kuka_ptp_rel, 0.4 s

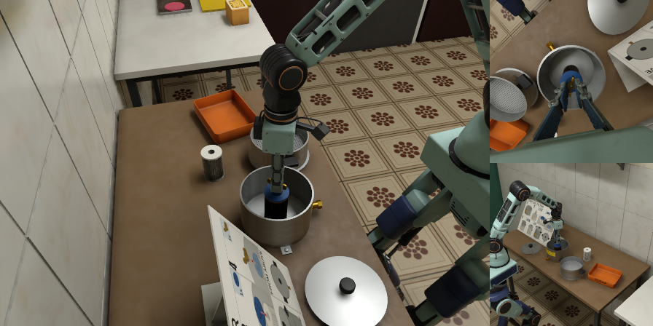R joints 39 27 32 108 -19 50 -152, 482 -102 141, 1 0 -100, 43 90 0, 16. Torso joints 339. Camera 701 436 761, -19 -69 -70, -96 29 -3

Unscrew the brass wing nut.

PTP_REL {A1 0.92, A2 0.27, A3 1.35, A4 0.05, A5 -1.03, A6 0.01, A7 -5.95}
GRIP(42.1)
